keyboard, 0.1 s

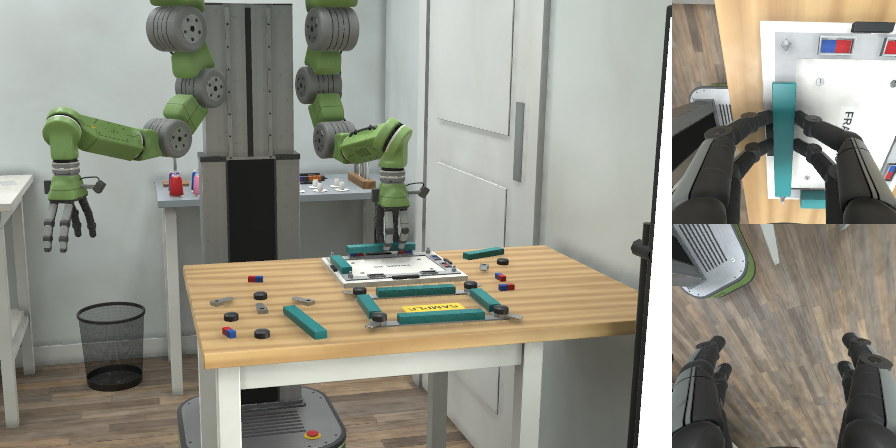R -603 436 1920, 0 100 0, -16 1 -99, 126, tips 18 -74 147, 18 74 147, -18 74 147, -18 -74 147. L 131 466 1999, 0 100 0, 22 0 -98, 18, tips 19 16 146, 18 -18 146, -18 -17 146, -18 17 146. Base. Camera 509, 0 20 98, 100 0 0

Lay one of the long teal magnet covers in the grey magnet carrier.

L> f3 s1 x15
